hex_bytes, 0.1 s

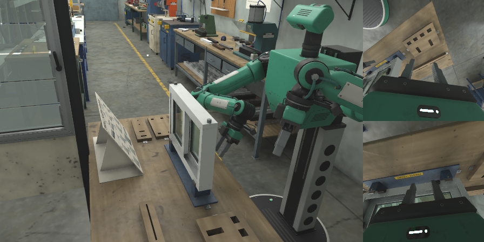R 177 646 1029, -45 88 -15, 30 0 -95, 42. L 274 392 652, -23 97 -7, -38 -15 -91, 48. Base. Camera 1577, 1 44 90, 100 -2 0

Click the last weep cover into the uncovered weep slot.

8187AE7B38008008009EA80080080080080080090A800800800
